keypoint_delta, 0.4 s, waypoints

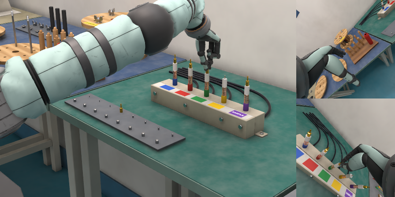R 146 408 1214, 1 100 0, 75 -1 66, 0, tips 12 34 104, 14 45 106, 6 36 58. L -520 254 1427, 0 100 0, -75 0 -66, 81, tips 13 10 103, 18 -89 104, 3 -90 105. Base. Camera 544, -1 38 93, 100 2 0

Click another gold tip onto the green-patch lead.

R501505501496500496503500502t501501500i500499500m500500501 L501500501500500500500501500 B500500500
